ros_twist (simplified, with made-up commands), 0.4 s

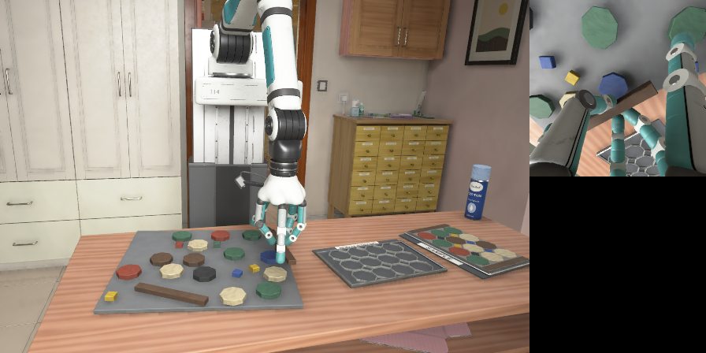R 559 93 60, 0 -1 -100, -17 99 -1, 16, tips 0 -16 147, 98 -32 141, 9 13 146, -9 13 147, -93 -30 143. Base. Camera 1347 -52 412, -96 13 -26, 13 99 4

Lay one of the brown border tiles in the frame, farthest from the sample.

twist: {linear: {x: 0.070, y: 0.207, z: -0.016}, angular: {x: 0.01, y: -0.01, z: 0.06}}
gripper: {position: 0.001}
thumb: {thumb_x: 0.000, thumb_y: 0.000, thumb_z: 0.000}
index: {index_x: 0.000, index_y: 0.000, index_z: 0.000}
middle: {middle_x: 0.000, middle_y: 0.000, middle_z: 0.000}
ring: {ring_x: 0.000, ring_y: 0.000, ring_z: 0.000}
little: {little_x: 0.000, little_y: 0.000, little_z: 0.000}
cmd_vel: {linear: {x: 0.000, y: 0.000}, angular: {z: 0.000}}
